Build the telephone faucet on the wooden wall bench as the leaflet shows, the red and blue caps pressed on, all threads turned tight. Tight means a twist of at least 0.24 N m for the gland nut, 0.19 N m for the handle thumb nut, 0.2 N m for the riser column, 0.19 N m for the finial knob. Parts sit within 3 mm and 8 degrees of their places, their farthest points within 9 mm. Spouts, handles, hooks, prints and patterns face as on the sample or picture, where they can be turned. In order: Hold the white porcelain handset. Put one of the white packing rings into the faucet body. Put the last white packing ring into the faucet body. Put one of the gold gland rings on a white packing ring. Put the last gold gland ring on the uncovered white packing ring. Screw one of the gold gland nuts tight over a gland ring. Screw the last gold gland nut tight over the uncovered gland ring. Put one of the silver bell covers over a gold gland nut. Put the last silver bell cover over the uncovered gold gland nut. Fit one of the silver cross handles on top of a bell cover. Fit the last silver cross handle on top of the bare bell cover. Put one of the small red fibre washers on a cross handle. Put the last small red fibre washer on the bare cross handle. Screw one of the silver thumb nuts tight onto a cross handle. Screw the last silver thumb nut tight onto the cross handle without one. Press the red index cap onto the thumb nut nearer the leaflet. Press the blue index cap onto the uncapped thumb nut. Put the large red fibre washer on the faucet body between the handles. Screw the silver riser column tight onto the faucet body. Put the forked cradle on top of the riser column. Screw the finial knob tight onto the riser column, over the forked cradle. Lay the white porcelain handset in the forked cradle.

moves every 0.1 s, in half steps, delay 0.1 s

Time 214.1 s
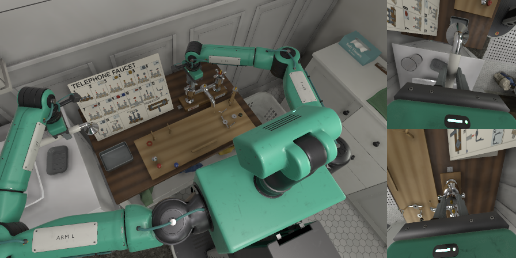C562 R508742443499600501453499588025e599671418 L396702348500600500550500413023e397660255

R507498498497612497500
R507498498497614497500
R507498498497612497500e491496498
R506498497496612499500
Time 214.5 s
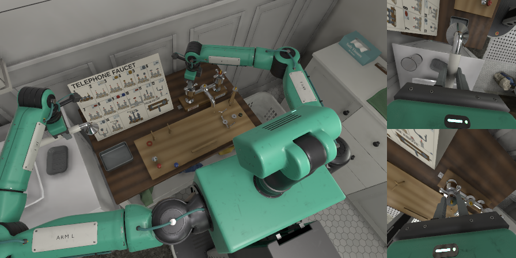C562 R508742443499600502535499594025e599671418 L396702348500600500550500413023e397660255

R506498497496612499500
R507498495497610500500
R507496495497612500500
R504496496496612502500
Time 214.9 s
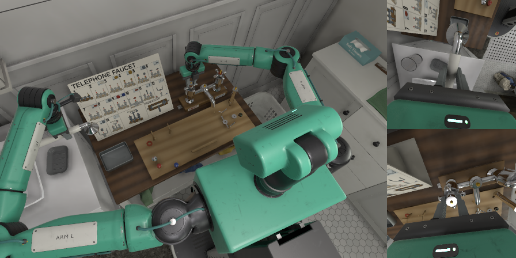C562 R508742443500600502594499535025e598671418 L396702348500600500550500413023e397660255

R504496496496612502500
R504496496497612503500
R504496496497612503500e497500500
R504496496497610503500
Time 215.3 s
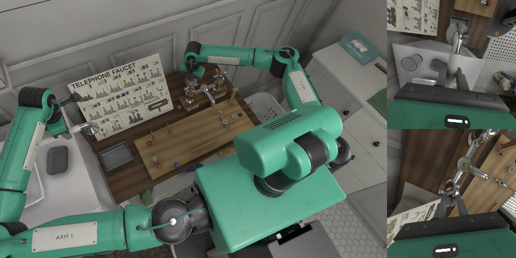C562 R508742443501600501587500451025e598671418 L396702348500600500550500413023e397660255

R503496497500612503500
R503496497500612503500
R503496497500588503500
R503496497500540503500
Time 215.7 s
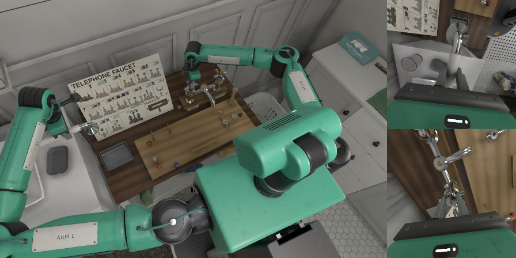C562 R509742443501600500520500402025e598671418 L396701348500600500550500413023e397660255

hold
hold
R501496499500500503513
hold
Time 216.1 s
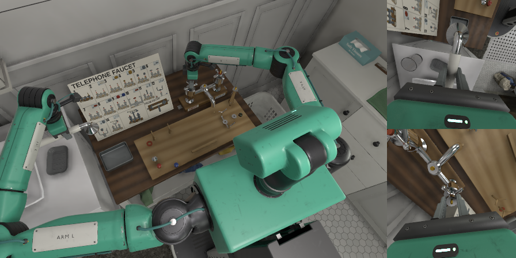C562 R509742443501600500502500400025e598671418 L396702348500600500550500413023e397660255

hold
hold
R504500498501492501500
R504500498501452501500
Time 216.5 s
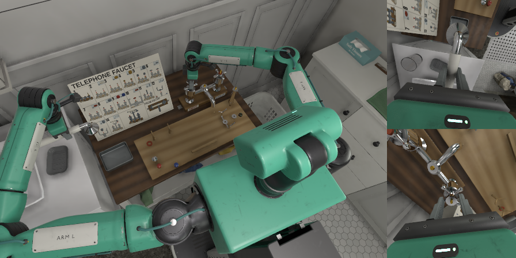C562 R508742443500600500502500400038e598671418 L396701348500600500550500413023e397660255

R504498498500410500500
R503496497500392500500
R501498499500390500500
R503498500500388500500
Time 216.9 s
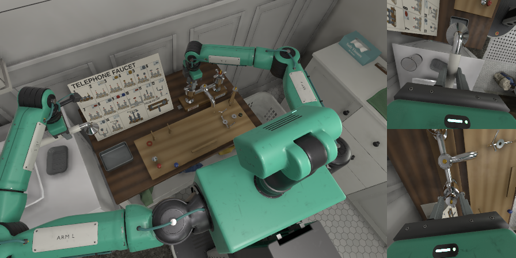C562 R509742443500600501565500424038e598671418 L396702348500600500550500413023e397660255

R504498498500388500500
R504498498501388501500
R503498497501388501500e492496500
R503498497500390500500
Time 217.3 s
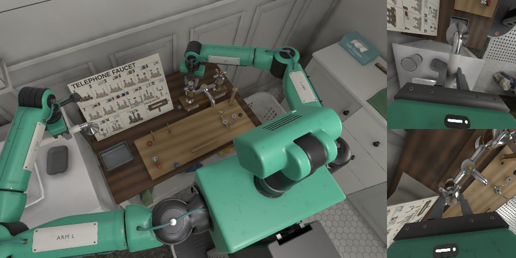C562 R509742443500600501599500488038e599671418 L396702348500600500550500413023e397660255

R501498499500390500500
R503498500499390501500
R503498500499388501500
R504498498500388500500
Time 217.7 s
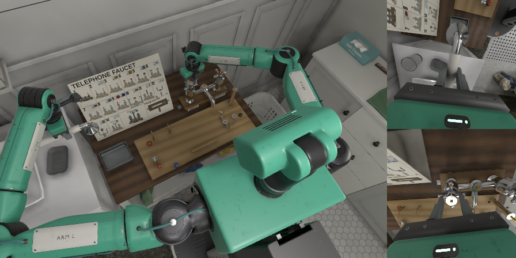C562 R508742443500600500574500567038e598671418 L396702348500600500550500413023e397660255

R504498498501390501500
R503498497501388501500
R503498497500388500500
R503498500500388500500
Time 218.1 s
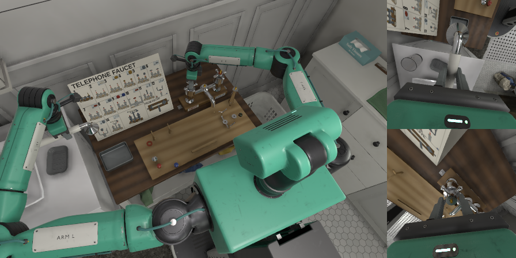C562 R509742443500600501498499600038e599671418 L396702348500600500550500413023e397660255

R503498500500390500500
R504498498500388500500
R504498498500388500500
R504498498500390500500e496496499
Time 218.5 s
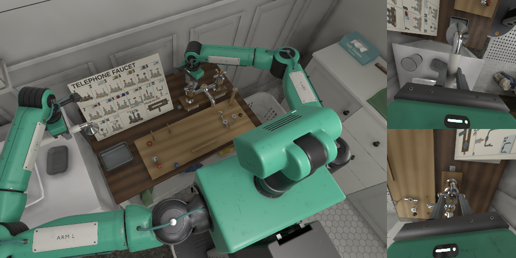C562 R508742443500600501423500563038e599672418 L396702348500600500550500413023e397660255

R504498498500398500500
R501498499500436500500
R501498499499478501500
hold
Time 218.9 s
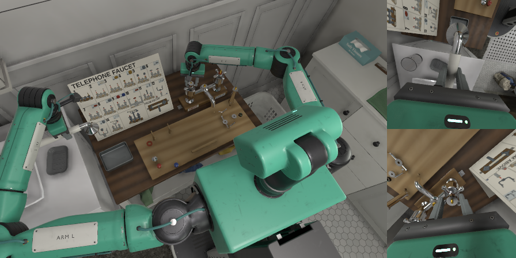C562 R509742443500600501400500499038e598671418 L396702348500600500550500413023e397660255

R504498498500500500500
R504498498500500500462
hold
hold
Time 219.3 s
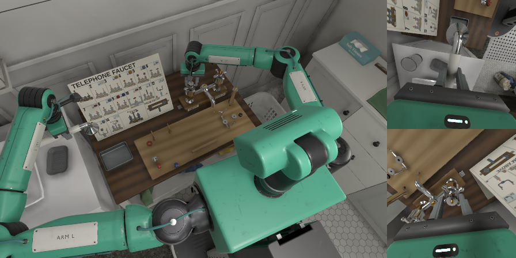C562 R509742443500600500400500497034e599671418 L396702348500600500550500413023e397660255

hold
R504498498501508499500
R504498498501548499500
R504498498499590499500
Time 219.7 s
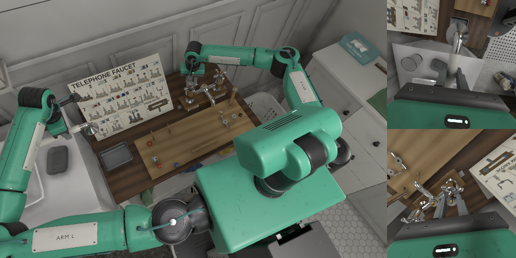C562 R508742443500600500400500500025e599671418 L396702348500600500550500413023e397660255

R504498498500608497500
R506498500500610497500
R506498500500610497500
R506498500499612499500
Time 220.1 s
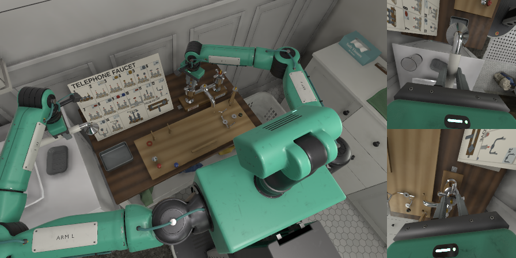C562 R508742443499600501427499568025e599671418 L396702348500600500550500413023e397660255

R506498500499612499500e493496499
R506498500497612497500
R506498497497610497500
R506498497497612497500
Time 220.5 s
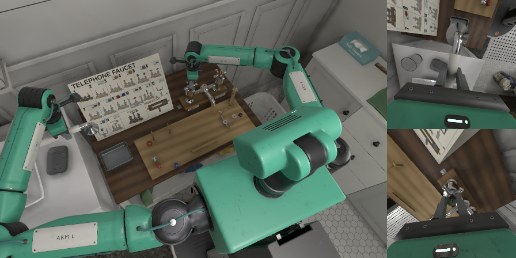C562 R508742443500600501504499600025e599671418 L396702348500600500550500413023e397660255

R506498497499612499500
R506498497497612500500
R506498497497610500500
R506498497497610500500
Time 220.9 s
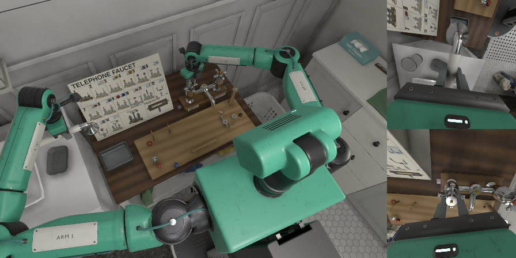C562 R508742443500600502578499562025e599671418 L396702348500600500550500413023e397660255

R506498497497612500500
R504498496497612500500e490498499
R504498496497612500500
R504498496499610501500
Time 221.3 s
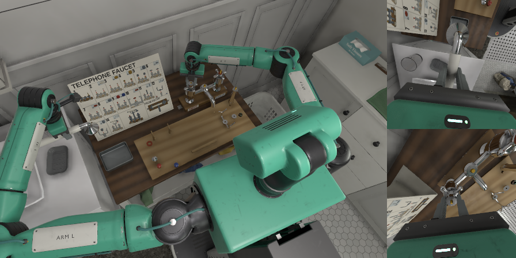C562 R508742443501600501598500482025e598670418 L396701348500600500550500413023e397660255

R503498497499610501500
R503498497499612501500
R503500497499610501500
R503500497500604500500
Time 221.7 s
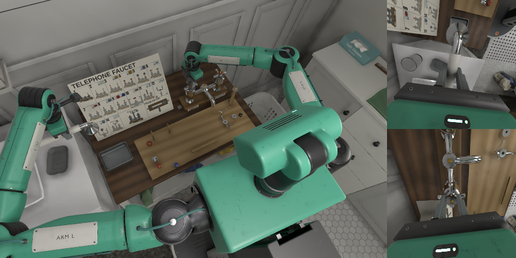C562 R509742443501600501551500414025e598671418 L396702348500600500550500413023e397660255

R503498497500564500500
hold
hold
hold
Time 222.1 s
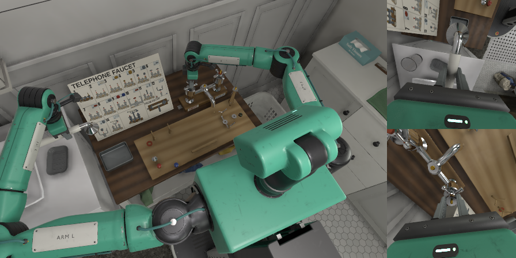C562 R509742443501600500504500400025e598671418 L396702348500600500550500413023e397660255

R503498497500500500513
hold
hold
R503498500
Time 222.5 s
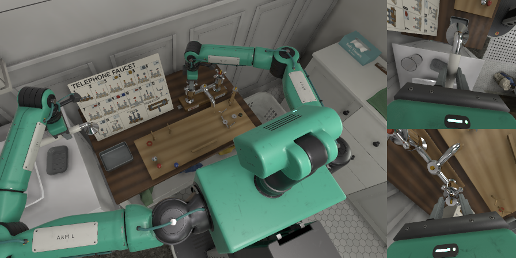C562 R508742443501600500504500400038e598671418 L396702348500600500550500413023e397660255

R503498500500474503500
R504498498500428503500
R504498498500400500500
R503498500500390500500
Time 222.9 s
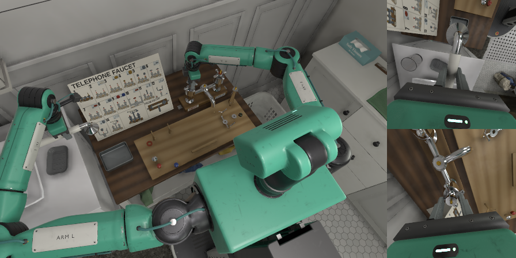C562 R509742443500600500539500408038e599671418 L396702348500600500550500413023e397660255

R501498499500388500500
R504498498500388500500
R504498498499388501500e496496499
R504498498500388503500
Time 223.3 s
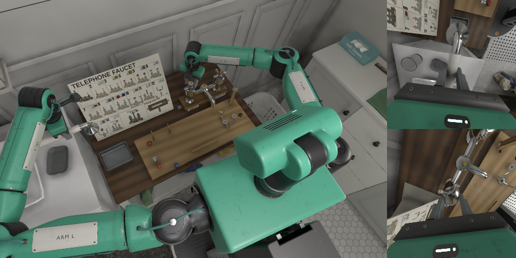C562 R508742443501600500595499468038e598671418 L396702348500600500550500413023e397660255

R501498499500390503500
R501500499500390500500
R501498499500388500500
R504498498499388501500
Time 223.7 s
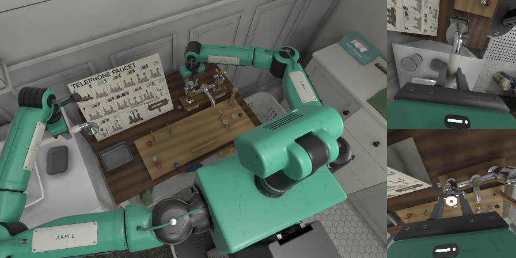C562 R508742443501600500586499551038e598671418 L396702348500600500550500413023e397659255

R504498498500388503500
R504498498500390503500
R504498498500388500500
R503498500500388500500
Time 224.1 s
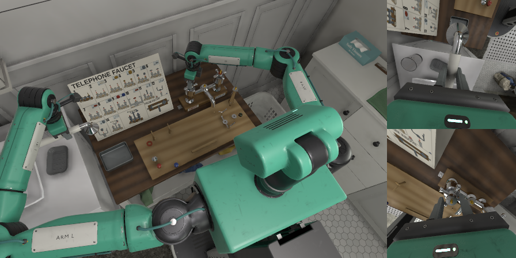C562 R509742443500600500517500598038e598671418 L396701348500600500550500413023e397659255

R501498499500390500500
R503498497499390501500
R504498498499388501500
R506498500500390503500
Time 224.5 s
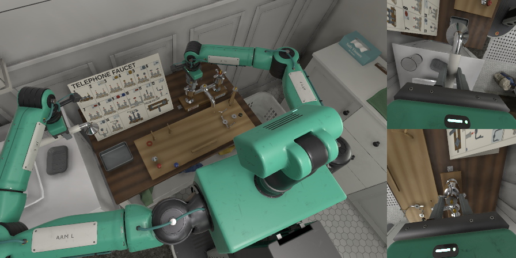C562 R508742443501600500437501578038e598672418 L396702348500600500550500413023e397659255

R503498500501388501500
R501498499500388500500
R501498499500414500500
R504498498500460500500
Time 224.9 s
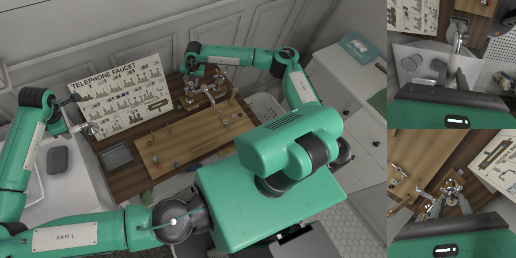C562 R508742443500600500400500500038e598672418 L396702348500600500550500413023e397659255

hold
hold
hold
R501498499500500500462
hold
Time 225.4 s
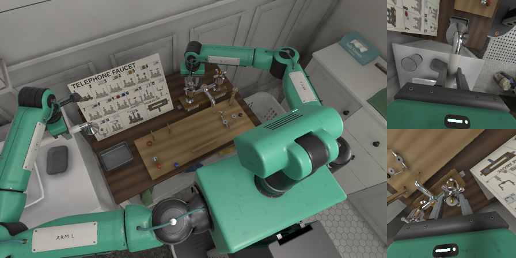C562 R509742443501600500400501497038e598672418 L396702348500600500550500413023e397659255

hold
hold
R504498498499526501500
R504498498500570503500e496496502
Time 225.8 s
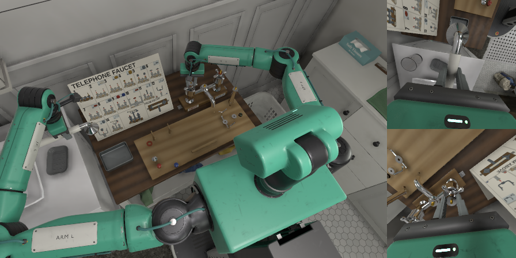C562 R508742443501600500400501496025e598672418 L396702348500600500550500413023e397659255

R503498500500602503500
R503498500499612501500
R503498500500612500500
R503498500500612500500
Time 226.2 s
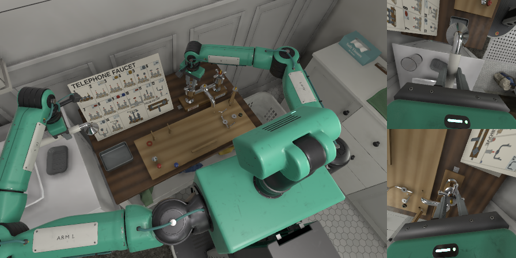C562 R508742443500600500420500560025e598671418 L396702348500600500550500413023e397661255

R503498500500612500500
R504498498500612500500
R504496498500612500500
R504496498499612499500
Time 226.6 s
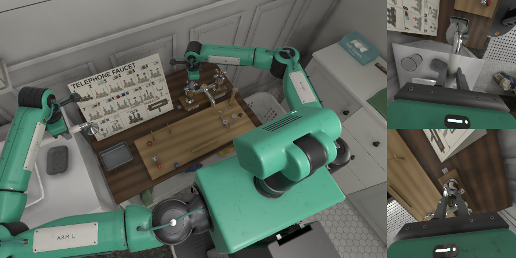C562 R508743443499600500503500600025e599671418 L396702348500600500550500413023e397660255

R504496498499612499500
R504496498499612499500
R504496498499612499500
R504496498499610499500e490494499
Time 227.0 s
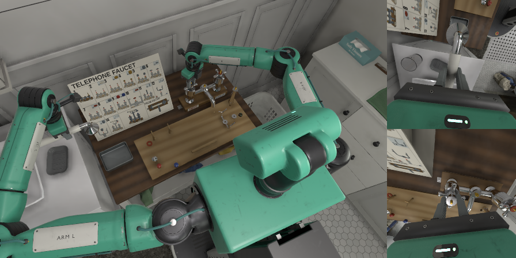C562 R508743443499600501571500571025e599672418 L396702348500600500550500413023e397661255

R503496497497610500500
R503496497497612500500
R503496497496612499500
R503496497496612499500
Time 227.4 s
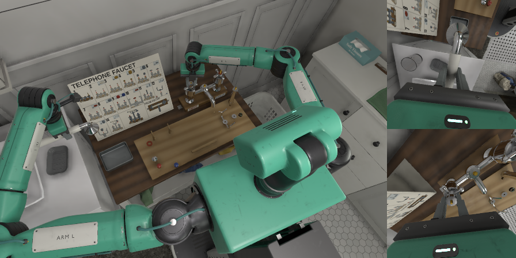C562 R508743443499600501600501493025e599671418 L396702348500600500550500413023e397660255

R503496497497612500500
R503496497497612500500
R503496497497612500500
R503496497497612500500
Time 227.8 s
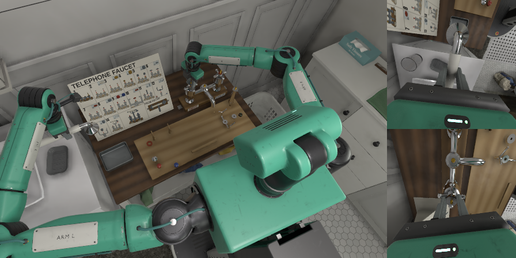C562 R508743443500600501560501420025e599671418 L396702348500600500550500413023e397660255

R503496497497586500500
R501496499497540500500
hold
hold
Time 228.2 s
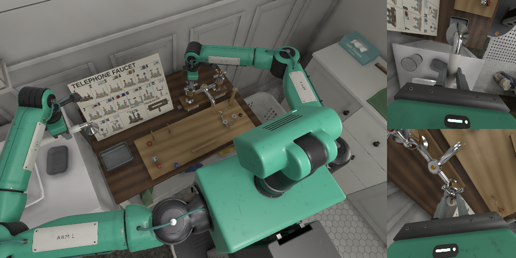C562 R508743443500600501504501400025e598671418 L396701348500600500550500413023e397660255

hold
R501496499497500500513
hold
hold
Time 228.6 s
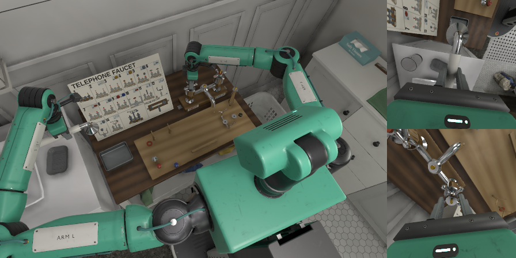C562 R508742443500600501503501400038e598671418 L396702348500600500550500413023e397660255

R506498497499500501500
R506498497499474501500
R504498498500430500500
R503500500501402501500e496496499
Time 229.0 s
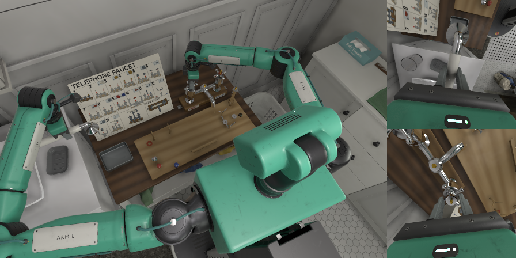C562 R508742443500600500519500402038e599671418 L396702348500600500550500413023e397660255

R503500500501392501500
R504498498501390501500
R503496497500392500500
R504496498500390500500
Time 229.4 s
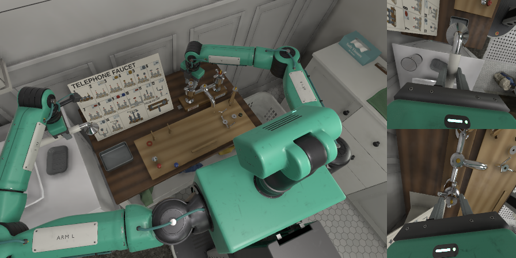C562 R508742443500600500590500456038e598671418 L396702348500600500550500413023e397660255

R501498499501390501500
R503498500500392503500
R504498498500392503500
R504498498501392501500
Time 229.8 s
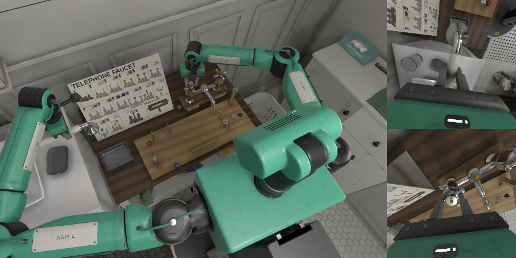C562 R508742443500600500596501527038e598671418 L396702348500600500550500413023e397660255

R503498497501390501500
R501498499501390501500
R503500500500392500500
R504498498500390500500
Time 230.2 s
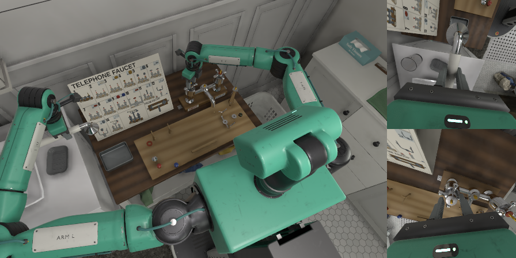C562 R508742443500600500544500590038e599672418 L396702348500600500550500413023e397660255

R504498498501392501500
R504498498501390501500e492496500
R503498497500392500500
R501496499499392501500
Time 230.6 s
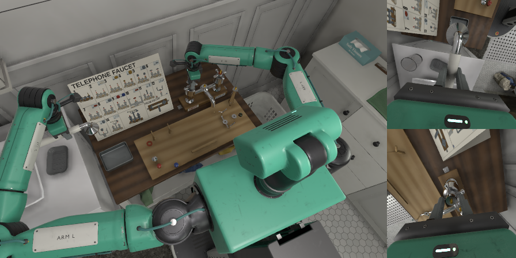C562 R509742443500600500462500593038e599671418 L396702348500600500550500413023e397660255

R501498499500390503500
R503498500501416501500
R504498498500460500500
hold
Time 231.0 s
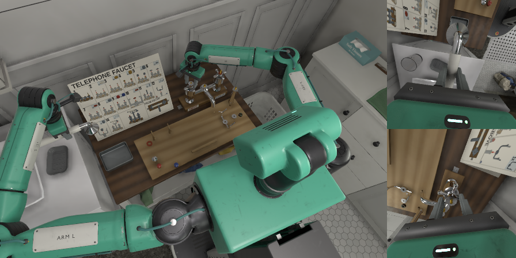C562 R508742443500600500412500548038e598671418 L396702348500600500550500413023e397660255

hold
hold
R503498500500500500462
hold
hold
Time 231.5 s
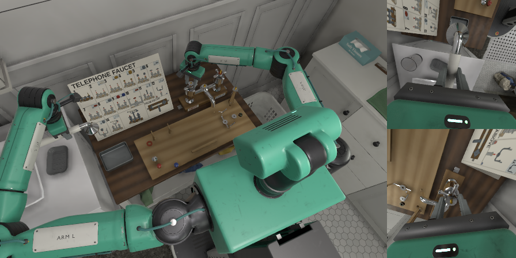C562 R508742443500600500411500546027e598671418 L396702348500600500550500413023e397660255

hold
R503498497501526501500
R503498497500570500500
R503498497500600500500
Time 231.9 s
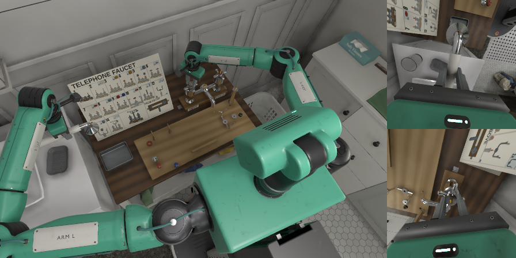C562 R508742443500600500420500560026e598671418 L396702348500600500550500413023e397660255

R504498498500610500500
R504498498500608500500
R504498498499608499500e493496499
R504498498499610499500
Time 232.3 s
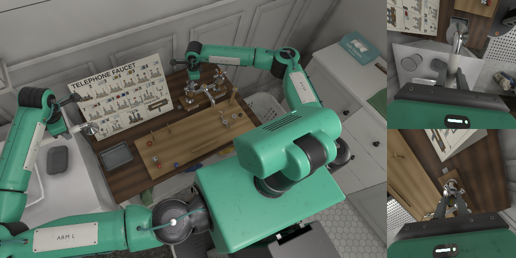C562 R508742443499600500500500600026e599671418 L396701348500600500550500413023e397660255

R504498498499610499500
R504500498499610499500
R504500498499614499500
R504500498497616497500
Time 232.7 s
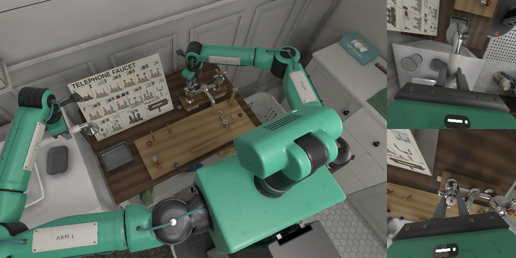C562 R508742443499600501565500576026e599671418 L396702348500600500550500413023e397660255

R503500500497616497500
R503500500499606499500
R504500498500584500500
R504500498500554500500
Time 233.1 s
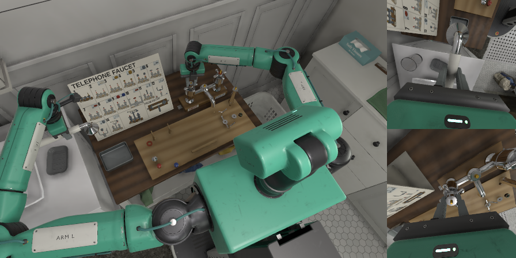C562 R508742443500600500600500506025e598671418 L396702348500600500550500413023e397660255

R504500498500530500500
R504500498500516500500
hold
hold
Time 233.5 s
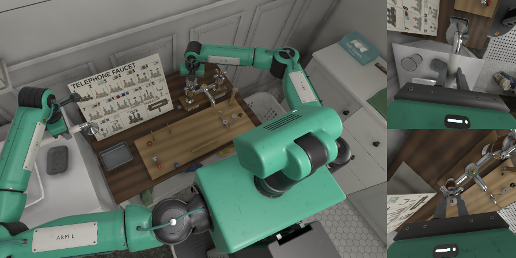C562 R508742443500600500600500498025e598671418 L396702348500600500550500413023e397660255

R504500498500512500513
hold
hold
hold
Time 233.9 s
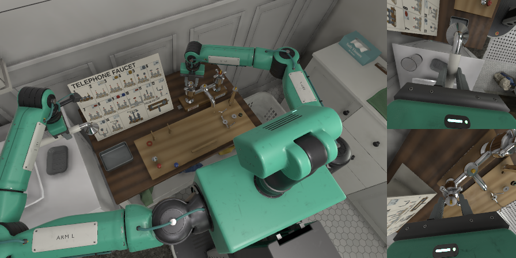C562 R509743443500600500600500493038e598672418 L396702348500600500550500413023e397660255

hold
hold
R501480499
R504462498
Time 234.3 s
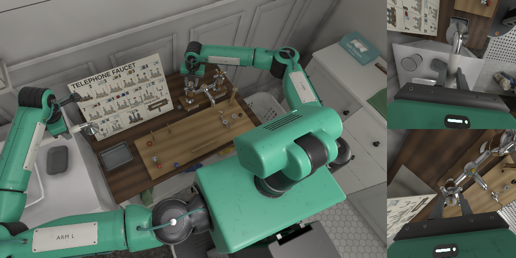C562 R508741443500600500600500492038e598671418 L396702348500600500550500413023e397660255

R517450494500496500500
R532452489500490500500
R556480481501468501500e553482505
R578516471500444503500
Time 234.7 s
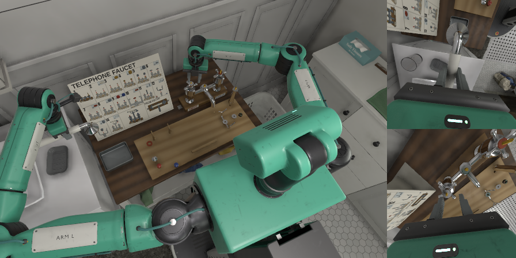C562 R513733441500600500600500499038e603667419 L396702348500600500550500413023e397660255

R591538467499426501500
R593546467500416500500
R593548464500414500500
R593548464500412500500
